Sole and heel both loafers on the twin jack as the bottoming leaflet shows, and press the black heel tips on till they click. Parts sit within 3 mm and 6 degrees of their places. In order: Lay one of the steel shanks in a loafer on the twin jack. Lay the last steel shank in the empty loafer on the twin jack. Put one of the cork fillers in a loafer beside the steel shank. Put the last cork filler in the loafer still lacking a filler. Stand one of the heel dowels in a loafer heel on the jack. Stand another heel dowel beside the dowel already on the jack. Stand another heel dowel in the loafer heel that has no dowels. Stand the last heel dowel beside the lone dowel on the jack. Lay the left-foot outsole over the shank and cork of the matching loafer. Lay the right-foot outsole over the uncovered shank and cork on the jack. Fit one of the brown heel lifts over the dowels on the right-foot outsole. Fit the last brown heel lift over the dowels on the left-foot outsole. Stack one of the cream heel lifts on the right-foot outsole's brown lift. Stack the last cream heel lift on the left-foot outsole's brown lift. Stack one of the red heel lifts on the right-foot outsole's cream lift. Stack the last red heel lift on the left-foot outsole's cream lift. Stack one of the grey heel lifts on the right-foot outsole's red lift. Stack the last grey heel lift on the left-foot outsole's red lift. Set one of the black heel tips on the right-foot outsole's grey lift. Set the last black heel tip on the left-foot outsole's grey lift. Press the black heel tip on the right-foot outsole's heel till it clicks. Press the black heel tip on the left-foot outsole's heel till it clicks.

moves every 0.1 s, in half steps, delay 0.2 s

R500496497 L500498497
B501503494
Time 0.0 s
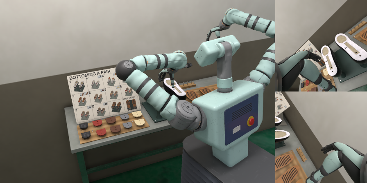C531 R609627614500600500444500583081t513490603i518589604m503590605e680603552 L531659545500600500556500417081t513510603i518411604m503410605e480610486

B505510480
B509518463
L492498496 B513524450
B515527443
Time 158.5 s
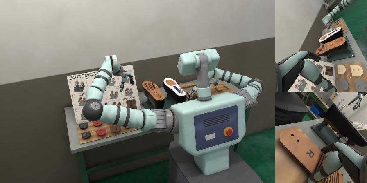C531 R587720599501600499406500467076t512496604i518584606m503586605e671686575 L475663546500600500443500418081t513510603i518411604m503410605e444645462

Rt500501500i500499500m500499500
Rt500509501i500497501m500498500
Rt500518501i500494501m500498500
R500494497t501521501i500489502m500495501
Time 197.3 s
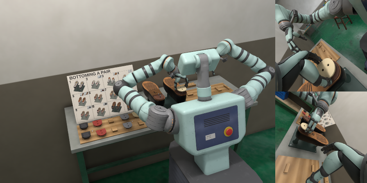C531 R595669590500600500403500525081t512490603i518588604m503589605e679661569 L554680567500600500406500465053t513493604i518427605m503427605e468662537

hold
hold
L500506497
L500514497t502486499
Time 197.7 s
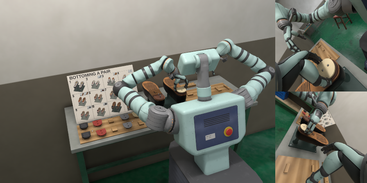C531 R595669590500600500403500525081t512490603i518588604m503589605e679661569 L554681567500600500406500465053t512493604i518428606m503426605e468663537

L497510497
hold
hold
Lt501489500i499507500m500504500
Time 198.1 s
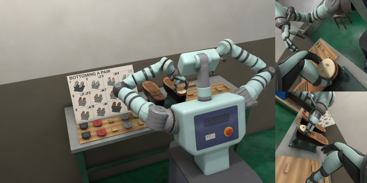C531 R595669590500600500403500525081t512490603i518588604m503589605e679661569 L554683567500600500406500465053t512493604i518428606m503426605e467664537

Lt500496500i500502500m500501500
Lt500501500i500499500m500499500
Lt500501500i500499500m500499500
L500498497t500502500i500498500m500498500
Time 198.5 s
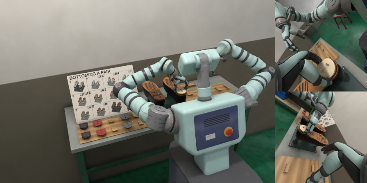C531 R595669590500600500403500525081t512490603i518588604m503589605e679661569 L554683567500600500406500465055t512494605i518426605m503426605e467664537

Lt500502500i500498500m500497500
Lt500507500i500494500m500494500
Li500494500
Li500497500m500498500
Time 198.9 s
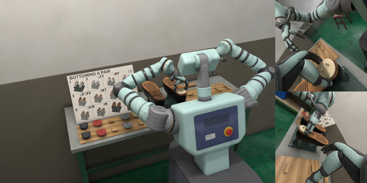C531 R595669590500600500403500525081t512490603i518588604m503589605e679661569 L554684567500600500406500465061t512497605i518423606m503422605e467664537

hold
L497494497
L497476497
L492456496
L462458495
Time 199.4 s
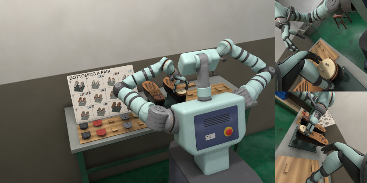C531 R595669590500600500403500525081t512490603i518588604m503589605e679661569 L554683567500600500406500465069t512502605i518420606m503420605e467663537

L430472493500502500500
L410486490500504500500
L402494490500504500500
L400498488500504500500
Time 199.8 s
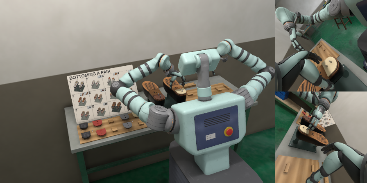C531 R595669590500600500403500525081t512490603i518588604m503589605e679661569 L544676566500600500406500466069t512502605i518420606m503420605e459661529

L400498488498504501500
L402498490498504501500
L402498490500506503500
L400500488
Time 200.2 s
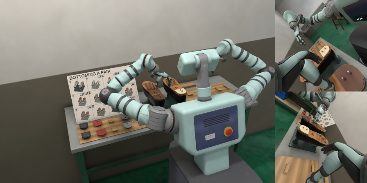C531 R595669590500600500403500525081t512490603i518588604m503589605e679661569 L522675564501600500405501469069t512502605i518420606m503420605e448662514

L402506490498504501500
L410526490500504500500
L421548492500504500500
L441570494
